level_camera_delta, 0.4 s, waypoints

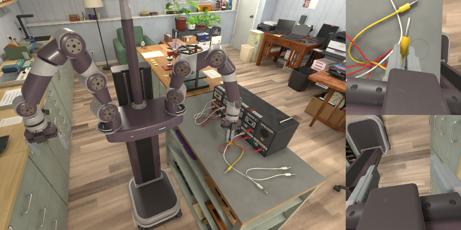R -524 586 518, 0 100 0, -92 0 -39, 94. L 316 744 721, -5 94 -33, -99 -8 -10, 12. Base. Camera 889, 0 62 79, 100 0 0

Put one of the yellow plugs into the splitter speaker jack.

R500500500 L508502556499450504488 B500500500
